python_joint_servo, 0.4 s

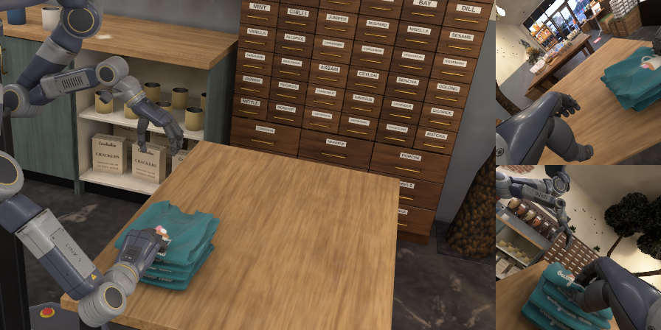R joints 45 56 -122 34 2 93 45, 442 -161 880, -2 80 -60, -2 60 80, 3, tips 16 40 123, 21 58 125, 4 58 124, -13 54 122, -28 55 109. L joints 27 -31 -38 139 -20 -68 0, 336 145 976, 13 0 -99, -99 -2 -13, 70, tips 15 -4 124, 21 -89 125, 4 -89 125, -13 -90 122, -28 -91 109. Torso joints 663. Base. Camera 894 -1148 1642, -21 87 -44, 96 28 9
right.servo_j([0.782, 0.984, -2.130, 0.591, 0.031, 1.629, 0.784])
right.gripper.move(0.003)
right.move_thumb(0.016, 0.040, 0.123)
right.move_index(0.021, 0.058, 0.125)
right.move_middle(0.004, 0.058, 0.124)
right.move_ring(-0.013, 0.054, 0.122)
right.move_little(-0.028, 0.055, 0.109)
left.servo_j([0.477, -0.549, -0.658, 2.431, -0.343, -1.179, -0.007])
left.gripper.move(0.070)
left.move_thumb(0.015, -0.004, 0.124)
left.move_index(0.021, -0.089, 0.125)
left.move_middle(0.004, -0.089, 0.125)
left.move_ring(-0.013, -0.090, 0.122)
left.move_little(-0.028, -0.091, 0.109)
torso.move(0.663)
base.move(0.000, 0.000, 0.000)

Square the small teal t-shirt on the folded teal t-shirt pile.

right.servo_j([0.780, 0.983, -2.129, 0.586, 0.031, 1.631, 0.784])
right.gripper.move(0.021)
right.move_thumb(0.015, 0.028, 0.125)
right.move_index(0.021, 0.064, 0.125)
right.move_middle(0.004, 0.064, 0.125)
right.move_ring(-0.013, 0.064, 0.122)
right.move_little(-0.028, 0.065, 0.109)
left.servo_j([0.478, -0.547, -0.659, 2.431, -0.343, -1.180, -0.006])
left.move_index(0.021, -0.090, 0.125)
